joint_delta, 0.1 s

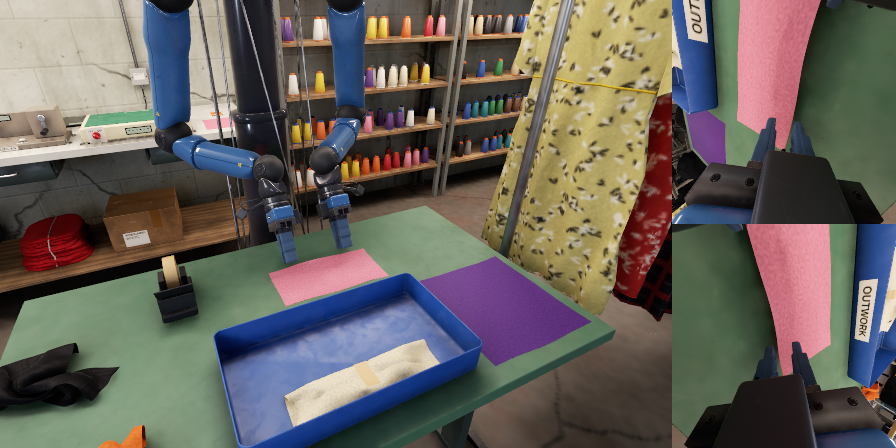R joints -38 -21 109 -22 -63 -47, 378 -79 30, 54 0 -84, 84 0 54, 24. L joints -40 -20 109 -23 -64 -45, 378 70 31, 55 0 -84, -84 0 -55, 24. Torso joints 751. Base. Camera 1117 -287 548, -79 36 -49, 42 91 -1

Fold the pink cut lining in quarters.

R500500514525463484503 L503499515528466482503 B500500500
